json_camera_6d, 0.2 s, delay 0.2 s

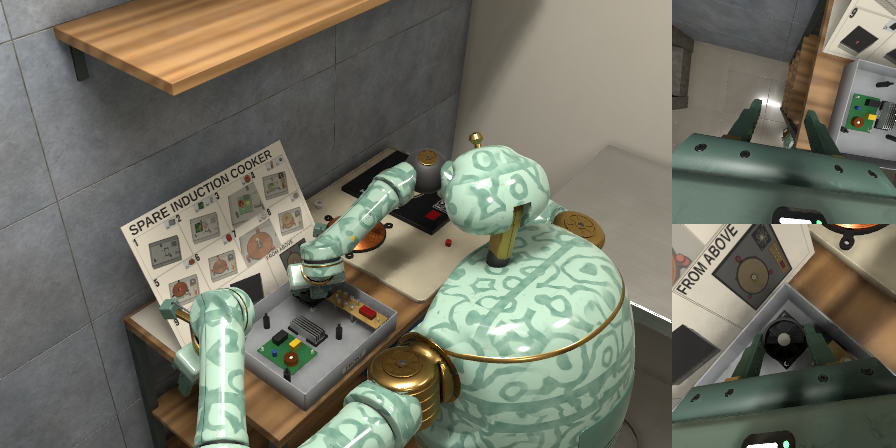R -53 137 1525, -13 35 93, 97 -13 18, 53. L -224 253 1183, -29 58 76, 66 -46 60, 59. Base. Camera 1079, 1 -79 -61
{"right": {"position": [-0.053, 0.137, 1.525], "rotation": [-0.185, -0.927, 0.327, 0.974, -0.130, 0.184], "gripper": 0.053}, "left": {"position": [-0.224, 0.253, 1.183], "rotation": [-0.694, -0.675, 0.250, 0.659, -0.456, 0.598], "gripper": 0.059}, "base": [0.000, 0.000, 0.000]}

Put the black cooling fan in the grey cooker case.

{"right": {"position": [-0.053, 0.139, 1.529], "rotation": [-0.190, -0.925, 0.329, 0.974, -0.137, 0.179], "gripper": 0.047}, "left": {"position": [-0.224, 0.253, 1.183], "rotation": [-0.694, -0.675, 0.250, 0.659, -0.455, 0.598], "gripper": 0.059}, "base": [0.000, 0.000, 0.000]}
